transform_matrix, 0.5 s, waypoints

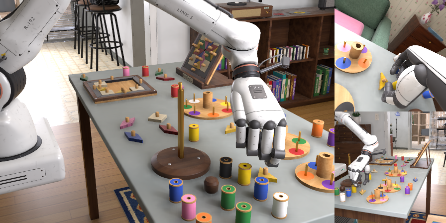R 597 -372 803, -1 -3 -100, -26 -96 4, 14, tips 24 42 155, 25 91 157, 9 62 105, -14 57 94, -30 55 85. Base. Camera 75 -1003 1246, 38 85 -37, 91 -41 -1
matrix: 0.965 -0.264 -0.011 0.597 -0.264 -0.964 -0.034 -0.372 -0.001 0.036 -0.999 0.803; gripper: 0.014; thumb: 0.024 0.042 0.155; index: 0.025 0.091 0.157; middle: 0.009 0.062 0.105; ring: -0.014 0.057 0.094; little: -0.030 0.055 0.085
base: 0.000 0.000 0.000

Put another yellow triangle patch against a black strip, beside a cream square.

matrix: 0.963 -0.271 -0.012 0.598 -0.271 -0.962 -0.044 -0.375 0.000 0.046 -0.999 0.791; gripper: 0.013; thumb: 0.024 0.041 0.155; ring: -0.014 0.057 0.093
